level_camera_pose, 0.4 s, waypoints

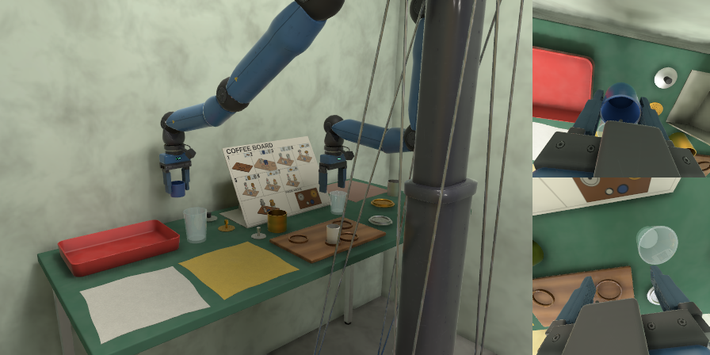R 237 429 1483, 0 100 -1, 77 1 64, 88. L -310 401 1395, 0 100 0, 80 0 60, 55. Base. Camera 552, 0 26 97, 100 1 0
R559607621500600499577501564088 L422600599500600500580500560055 B500500500

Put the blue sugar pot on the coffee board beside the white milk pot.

R561606632500600500580500561088 L422600599500600500580500560050
